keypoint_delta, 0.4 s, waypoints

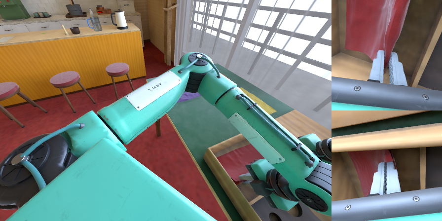R 475 468 200, -11 95 29, 38 31 -87, 2. L 275 470 118, -12 95 29, 38 31 -87, 10. Base. Camera 530, 0 72 70, 100 0 0

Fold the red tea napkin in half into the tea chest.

R507513486500498501496496509 L507512486495497508499499500 B500500500
